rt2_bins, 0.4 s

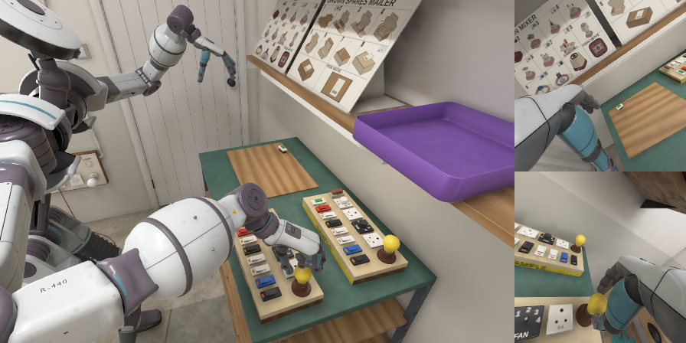R 661 -498 127, 10 -6 -99, 86 -49 12, 28, tips 17 25 152, 29 91 155, 8 56 87. L 610 330 412, 0 0 -100, -100 0 0, 119, tips 22 14 152, 30 -130 154, 6 -130 154. Base. Camera 431 -898 727, 23 80 -55, 96 -29 -2

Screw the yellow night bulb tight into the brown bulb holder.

0 128 128 128 128 128 128 242 122 139 128 135 118 127 128 128 128 128 128 128 128 128 128 0 128 128 128 128 128 128 128 128 128 128 128 128
